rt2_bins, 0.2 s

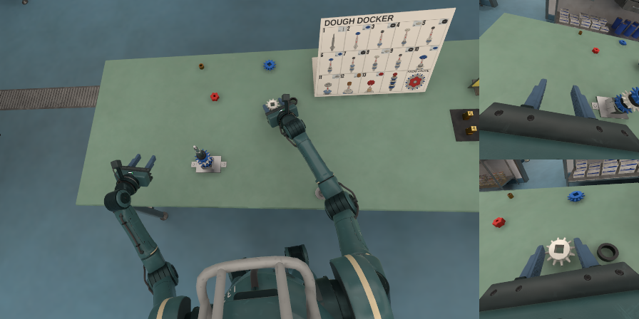R 732 -195 37, 83 16 -54, 18 -98 -1, 57. L 608 317 128, 79 -28 -55, -35 -94 -1, 48. Base. Camera 184 -68 1074, 33 5 -94, -23 -97 -13

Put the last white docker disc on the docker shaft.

0 108 135 144 127 126 155 147 128 128 128 128 128 128 143 128 128 128
